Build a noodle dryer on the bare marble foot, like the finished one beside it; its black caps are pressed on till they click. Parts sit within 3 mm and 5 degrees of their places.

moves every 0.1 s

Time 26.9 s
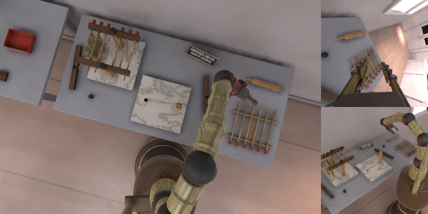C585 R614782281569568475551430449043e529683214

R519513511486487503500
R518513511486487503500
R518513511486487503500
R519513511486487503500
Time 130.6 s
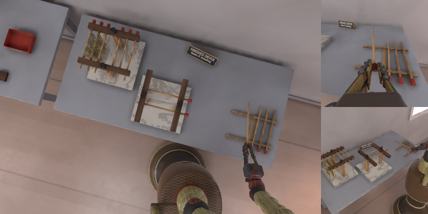C585 R625824216504562578600500495017e599679158

R486461509501480500500
R485463509500480501500
R485464508500479501500
R486465508500479500500
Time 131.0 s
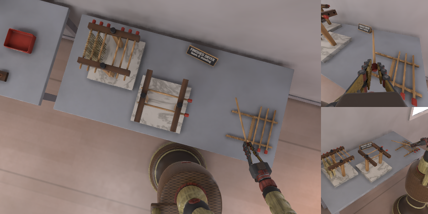C585 R619810220482562576597501523017e592670158

R486466508501480500500
R485466508501480501500
R485467508501480501500
R485468507500480501500
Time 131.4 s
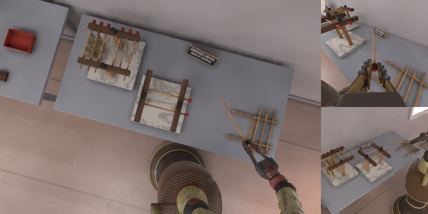C585 R613796223462562568587500549017e586664161

R486468508500480500500
R485469508501480500500
R486471508501480501500
R485475507501480501500
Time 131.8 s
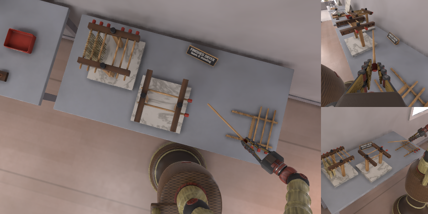C585 R608784227444562555570501571017e583662164

R486478507500480501500
R485485507500480500500
R485492508500480500500
R482504508501481501500
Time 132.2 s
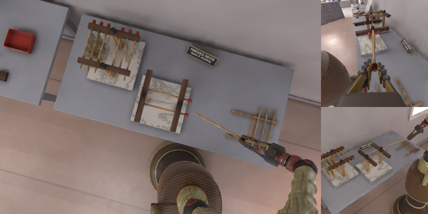C585 R602779230431563536547501588017e583662170

R480515508501483501500
R478525508501487500500
R479528506500491500500
R484523504500494500500
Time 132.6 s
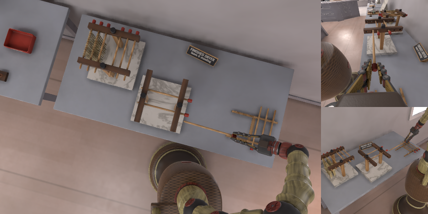C585 R594788234424562522528501596017e587667179

R491515502
R496506500
hold
hold
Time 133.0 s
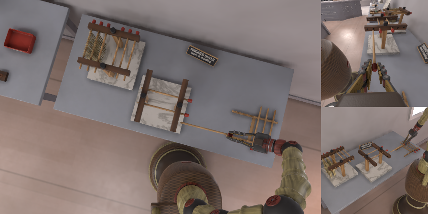C585 R592792234424562520526501597017e588669181

hold
R498499500
R497499500
R495499501
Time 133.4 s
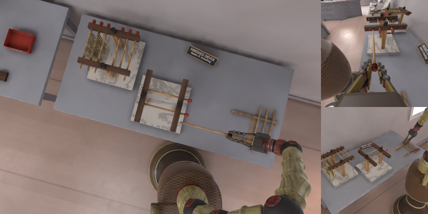C585 R591792235424562520526501597017e588669182

R493498501501501501500
R489498502
R485498502
R477499505
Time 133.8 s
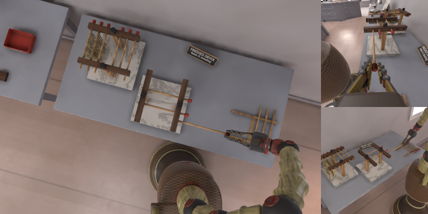C585 R587792236423561521527501596017e586668182

R470499507500500500500
R463499509
R460498510
R458498510
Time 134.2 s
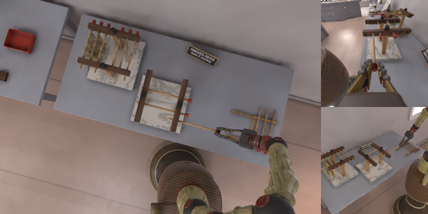C585 R574793240424561520526501596017e579666183

R458499510500500501500
R458499510
R459499510
R459498510
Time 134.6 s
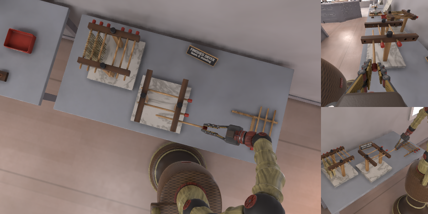C585 R557793244423561520526502596017e571664185

R461499509
R469498507
R479498504
R490498502
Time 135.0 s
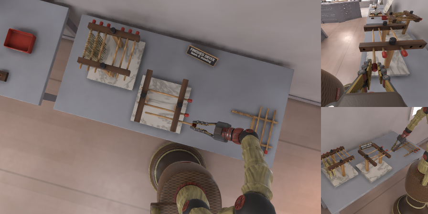C585 R544793248423561520526501596017e565663186

hold
hold
hold
R497498499
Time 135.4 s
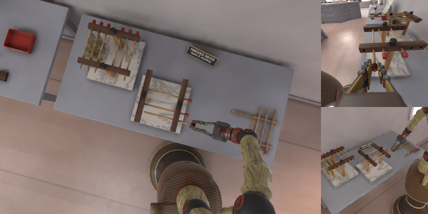C585 R543793248423561520526501596017e565663186

R493498500
R489499501
R487499502
R487498502
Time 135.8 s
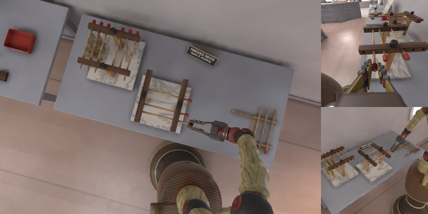C585 R539793249423561520526501596017e563662186

R487498502
R490498502
R493499501
R497498500
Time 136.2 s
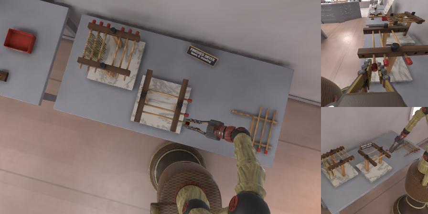C585 R535793250423561520526501596017e561662186

hold
R500498499
hold
R499499499500500500510
hold
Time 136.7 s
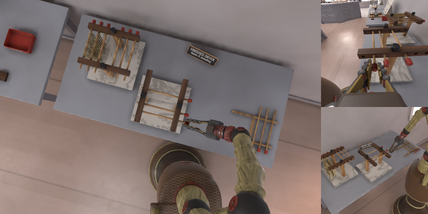C585 R535793250423561520526501596017e561662186

hold
hold
hold
hold
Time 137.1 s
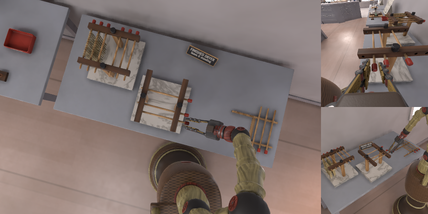C585 R535793250423561520526501596027e561662186

hold
hold
R510495496
R522492493500501500500
R533490490500504500500
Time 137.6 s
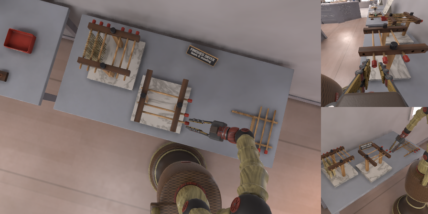C585 R540791248423561521528501596027e562662185

R537491488500507500500
R541494486500512500500
R542498485500515500506
R543502483500518500500
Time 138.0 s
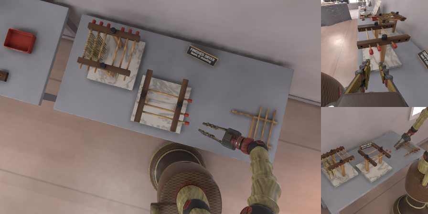C585 R558789243428560535544501590027e567660178

R543506483499518499500
R542509482499519499500
R542511482499519499500
R542512482500519499500
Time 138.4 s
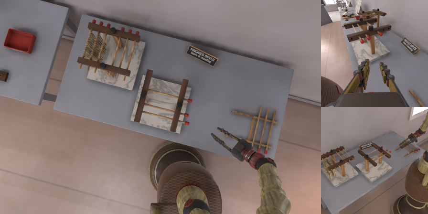C585 R576793236440561552567502575033e572661171

R541513482500519499500
R540515482499519499500
R540516481499519499500
R540517481499519499500
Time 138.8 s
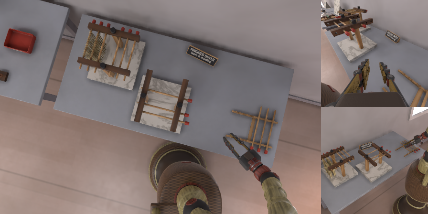C585 R593800229456561566584501554033e580663165

R540517481500519500500
R540518481500519500500
R539519481499519499500
R539520482499519499500
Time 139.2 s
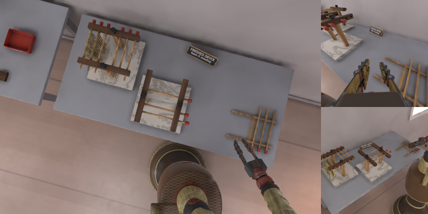C585 R609808222475561575595502531033e588668160

R538520482499519499500
R538521481500519499500
R538522481499520499500
R537524482499520499500
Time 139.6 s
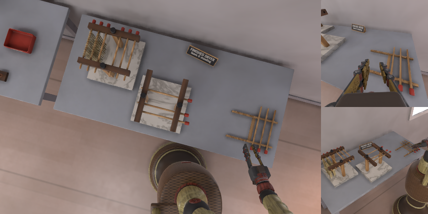C585 R625817214496561579600502505033e596674156

R534526483499519500500
R530529484500519499500
R526529486500518499500
R517524490499514499500
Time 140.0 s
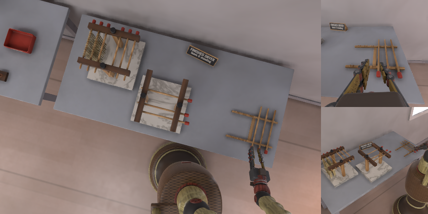C585 R637829209515561578598501480033e605683153

R510516494499509500500
R503508497
hold
hold
hold
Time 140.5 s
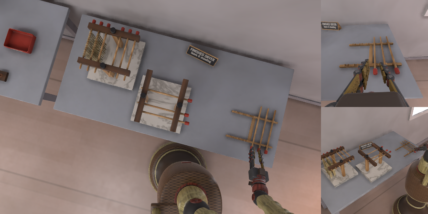C585 R639832208519561577597501475033e607687153

R499498499500501500500
R499499500
R500505502
R502511504
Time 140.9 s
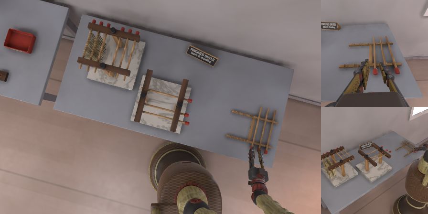C585 R639833208520562576597501474033e607687154

R502516504
R502517503500501499500
R500516502
R499515501
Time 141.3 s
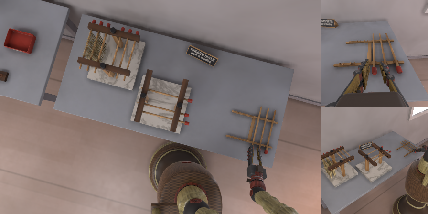C585 R640840210521561576596501473033e612694156

R499513499
R499512499
R499508499
R499505499
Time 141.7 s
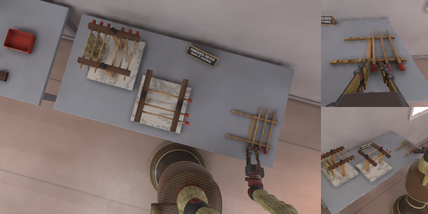C585 R640846210521561576596501473033e615699156

hold
hold
R499498499500500500475
hold
hold
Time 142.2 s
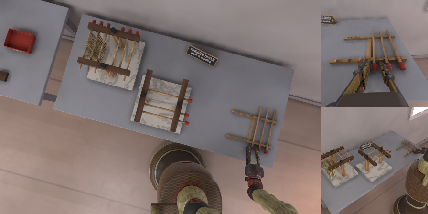C585 R640846210521561576596501473033e616700156

hold
hold
hold
hold
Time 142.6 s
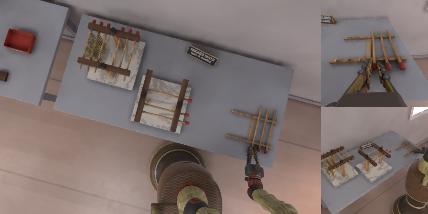C585 R640846210521561576596501473018e616700156

hold
hold
hold
R499488499500499500500
R499477500500498500500
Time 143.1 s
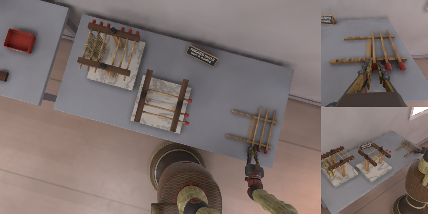C585 R640845210520561576596501474017e615699156

R498467502500494500500
R495464506500490500500
R495464510500485500500
R493466515500482500500
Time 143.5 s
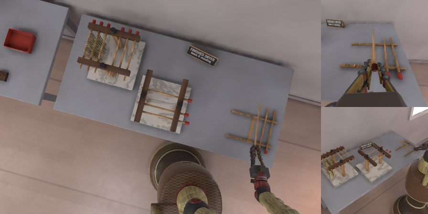C585 R639832212511562578599500486017e608687156

R491469520500481500500
R489471523501481500500
R487473526501481500500
R486474527501482500500
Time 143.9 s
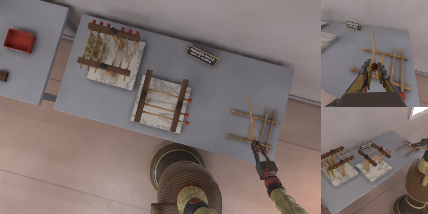C585 R635820222490562578599500513017e604679160

R486476528501482500500
R486478528501481501500
R486479529500481501500
R485480530500482500500
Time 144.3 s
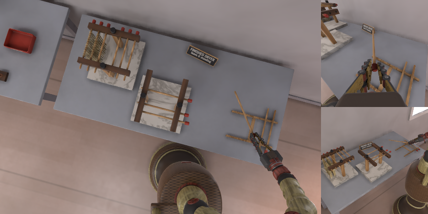C585 R630812234470562572592501538017e602676168

R484480530501482500500
R484481529501482500500
R484481529501482500500
R483483529501482500500
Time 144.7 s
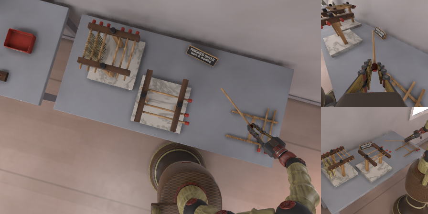C585 R623805246452562562580501561017e601676177

R483483530501482500500
R483484529500482501500
R482483529500482501500
R480484528501482500500
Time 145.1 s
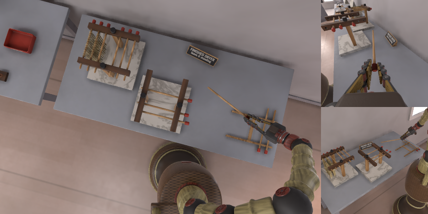C585 R617799259437562547561501579017e600678187

R479485528501482500500
R478486527501482500500
R476488524501483500500
R476490520501484500500
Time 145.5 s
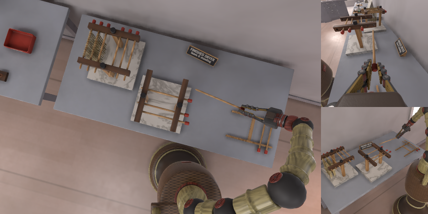C585 R608794270428562530538501592017e597681197

R480493513500488501500
R486495508500492501500
hold
R497497500
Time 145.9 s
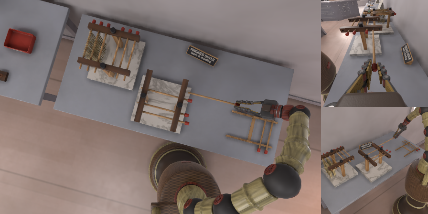C585 R602792275424562520526501597017e596683203

hold
hold
hold
hold
R498499500
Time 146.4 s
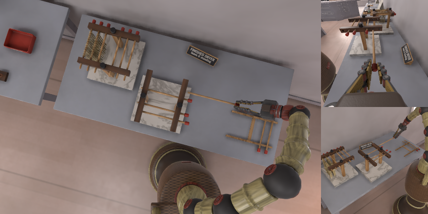C585 R602792275424562520526501596017e596683203

R497499501
R495499502
R493499502
R490499502
